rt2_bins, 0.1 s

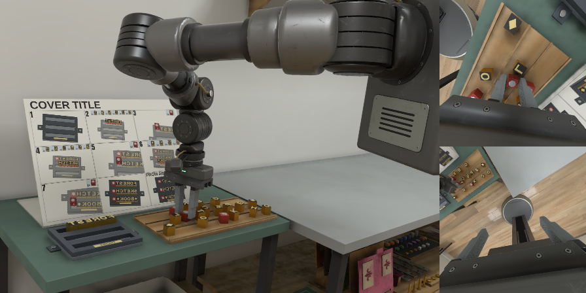R 317 8 451, 0 0 -100, 0 -100 0, 110. L 495 351 32, 0 0 -100, 79 61 0, 27. Camera -509 710 430, 90 -39 -21, -37 -92 10

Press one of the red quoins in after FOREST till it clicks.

0 128 128 128 128 128 128 0 128 128 128 128 128 128 255
